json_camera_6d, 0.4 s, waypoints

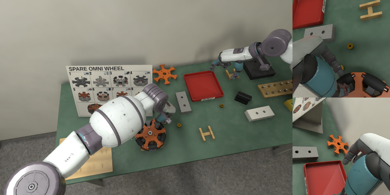R 378 -124 868, 2 50 86, -87 -41 26, 56, tips 22 6 153, 21 110 154, 9 54 92. L 71 127 882, -26 69 68, -72 33 -61, 10, tips 22 -37 153, 24 -77 155, 9 -56 78. Base. Camera 1687, -3 -51 -86
{"right": {"position": [0.378, -0.124, 0.868], "rotation": [-0.488, 0.760, -0.429, -0.873, -0.412, 0.262], "gripper": 0.056, "thumb": [0.022, 0.006, 0.153], "index": [0.021, 0.110, 0.154], "middle": [0.009, 0.054, 0.092]}, "left": {"position": [0.071, 0.127, 0.882], "rotation": [0.640, 0.648, -0.413, -0.723, 0.327, -0.608], "gripper": 0.010, "thumb": [0.022, -0.037, 0.153], "index": [0.024, -0.077, 0.155], "middle": [0.009, -0.056, 0.078]}, "base": [0.000, 0.000, 0.000]}

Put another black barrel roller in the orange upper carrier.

{"right": {"position": [0.378, -0.123, 0.868], "rotation": [-0.488, 0.760, -0.429, -0.873, -0.412, 0.262], "gripper": 0.056, "thumb": [0.022, 0.005, 0.153], "index": [0.021, 0.111, 0.154], "middle": [0.009, 0.054, 0.093]}, "left": {"position": [0.071, 0.128, 0.882], "rotation": [0.640, 0.647, -0.413, -0.723, 0.328, -0.608], "gripper": 0.014, "thumb": [0.022, -0.033, 0.153], "index": [0.023, -0.082, 0.155], "middle": [0.009, -0.056, 0.078]}, "base": [0.000, 0.000, 0.000]}
